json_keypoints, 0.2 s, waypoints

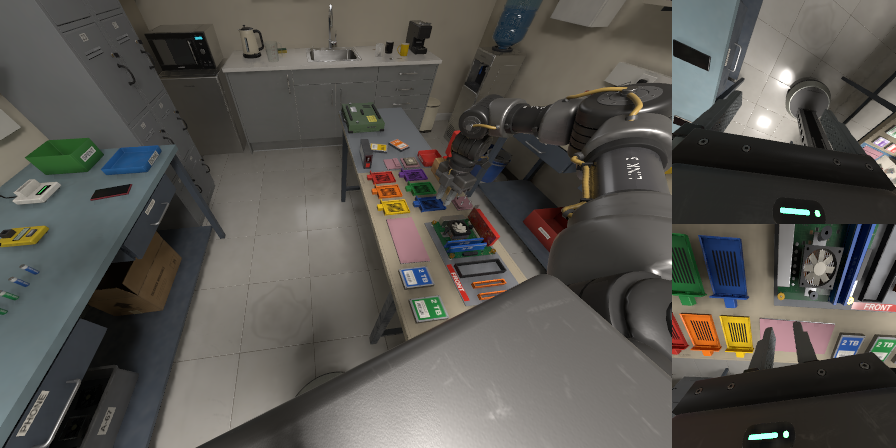R 495 -589 164, 0 0 -100, -100 -2 0, 26. L 477 417 438, 0 0 -100, 0 -100 0, 110. Base. Camera 119 -29 698, 59 -25 -77, -39 -92 0
{"right": {"points": [494.5, -589.1, 283.5, 517.9, -588.5, 163.6, 471.9, -589.3, 163.5]}, "left": {"points": [476.7, 416.8, 558.3, 476.8, 351.6, 438.4, 476.8, 481.6, 438.2]}, "base": [0.0, 0.0, 0.000]}

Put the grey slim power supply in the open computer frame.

{"right": {"points": [495.0, -589.2, 281.4, 518.1, -588.8, 161.4, 472.1, -589.4, 161.4]}, "left": {"points": [478.6, 415.9, 557.7, 478.5, 350.8, 437.8, 478.5, 480.8, 437.7]}, "base": [52.4, 0.4, 0.015]}
